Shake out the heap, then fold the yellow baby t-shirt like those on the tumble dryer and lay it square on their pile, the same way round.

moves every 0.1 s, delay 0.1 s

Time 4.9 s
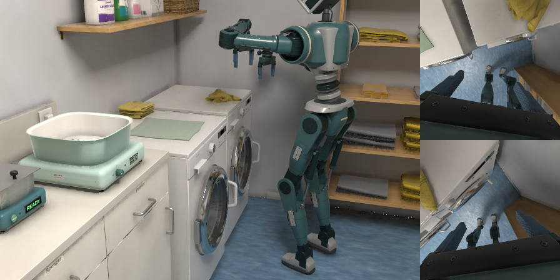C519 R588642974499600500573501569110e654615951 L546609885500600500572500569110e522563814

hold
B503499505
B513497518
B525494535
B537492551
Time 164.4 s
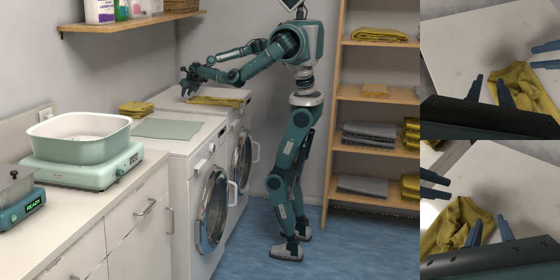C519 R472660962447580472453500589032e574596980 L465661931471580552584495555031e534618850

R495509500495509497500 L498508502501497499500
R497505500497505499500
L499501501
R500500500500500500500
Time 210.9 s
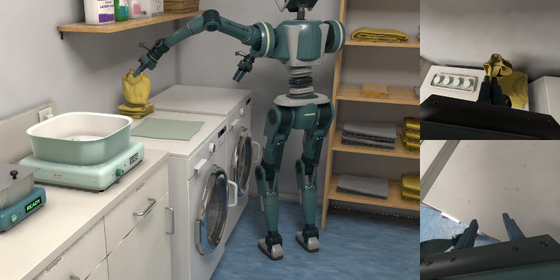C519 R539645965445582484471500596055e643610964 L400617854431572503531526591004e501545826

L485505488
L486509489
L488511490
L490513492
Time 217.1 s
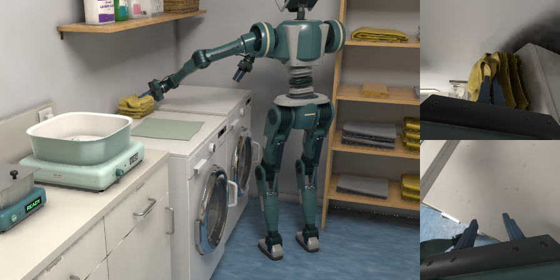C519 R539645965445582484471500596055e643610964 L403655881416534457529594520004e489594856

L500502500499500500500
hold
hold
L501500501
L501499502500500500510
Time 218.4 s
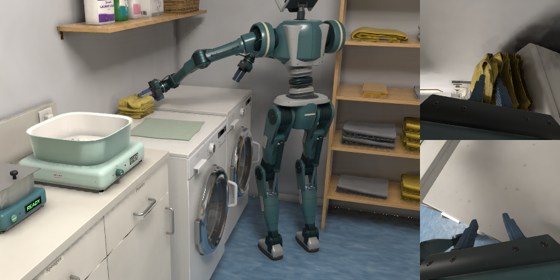C519 R539645965445582484471500596055e643610964 L403653882416534457528594518023e489594856

L506500508
L507501509500500500503
L507501510
L509501512
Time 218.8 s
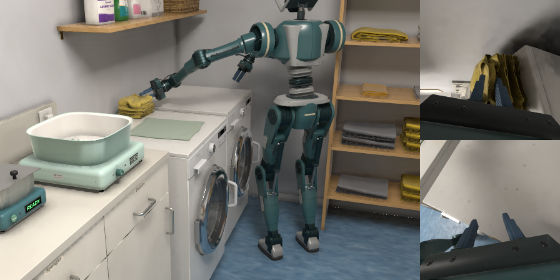C519 R539645965445582484471500596055e643610964 L405653884416533457528594518025e489595856

L509500512
L509499512
L507496510
L506494508
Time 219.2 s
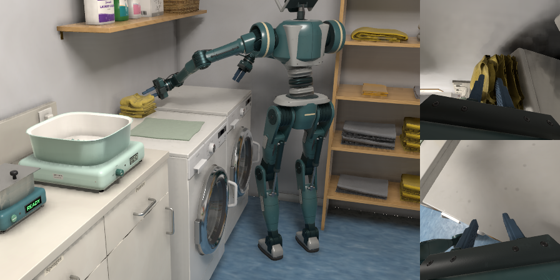C519 R539645965445582484471500596055e643610964 L409653889416533457528594518026e490596858

L504492506
L503492504
L502494502
hold
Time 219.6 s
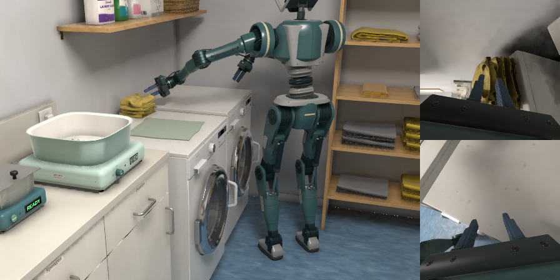C519 R539645965445582484471500596055e643610964 L411650892416533457528594518026e489595858

hold
hold
L501497500498503499500
L502495500495506497503
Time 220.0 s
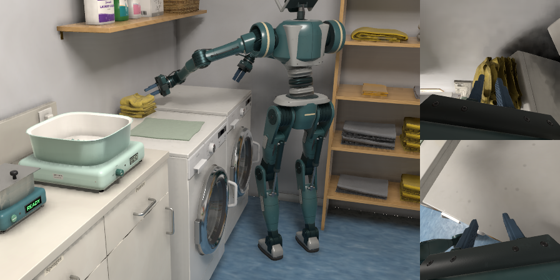C519 R539645965445582484471500596055e643610964 L411649892416533458529594517026e489594857

L503491500492509496500
L503489500490511495504
L503488500488513494500
L504488500488513494503
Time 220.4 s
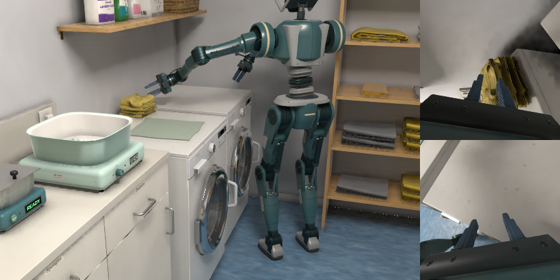C519 R539645965445582484471500596055e643610964 L412646892413534465536593502030e488589853

L504489499488513494500
L503491497489512494500
L503494494489513494500
L503495493489513494504
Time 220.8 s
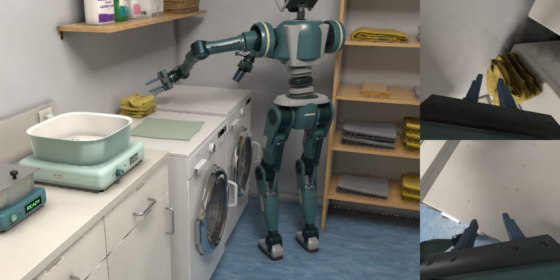C519 R539645965445582484471500596055e643610964 L414641892410537476542589479033e488581847

L503495493488513495500
L503495494488513495503
L503495493489513494500
L503495493489512494500
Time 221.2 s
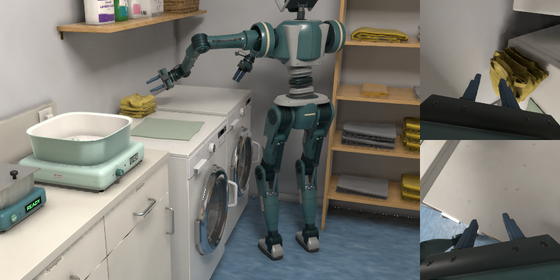C519 R539645965445582484471500596055e643610964 L415639889409540486542580457040e489572841

L503495492488513494500
L503496493488513494504
L503496492489513494500
L503496493489512494503
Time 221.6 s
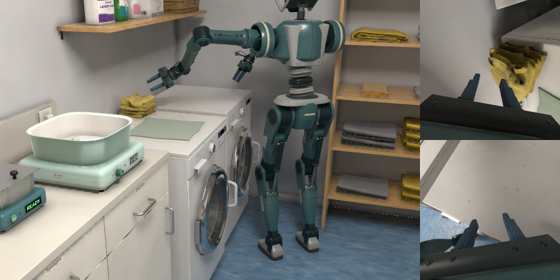C519 R539645965445582484471500596055e643610964 L416637886411546496538567437044e491563837

L504495493489513494500e507482491
L504496493489513494500
L502498491488513494500
L500501490488512494503
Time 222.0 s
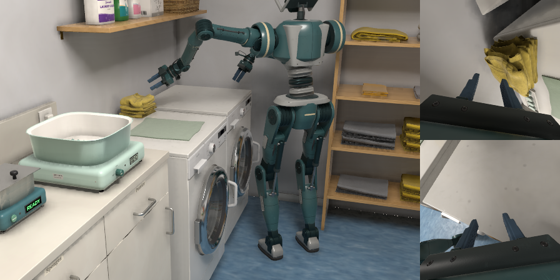C519 R539645965445582484471500596055e643611964 L418636882416554504530553421047e493555834

L499501490489513495500
L500502489489513495500
L500502489488513494500
L500502489488513494504
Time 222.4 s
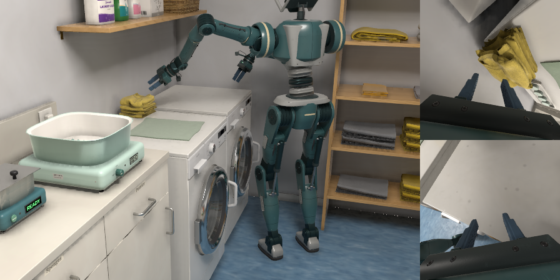C519 R539645965445582484471500596055e643610964 L418637878421561510517537409050e496549833

L499502490489513494500
L500502489489512494500
L500502489488512494500
L500502489488513494504
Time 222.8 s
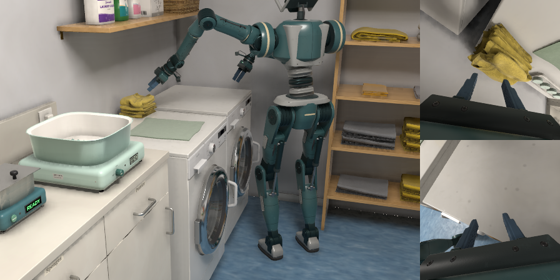C519 R539645965445582484471500596055e643610964 L418637873429569513502520402054e497543836

L500503489488513494500
L499502489489512495500
L500501491491510495500
L500501494494508496500
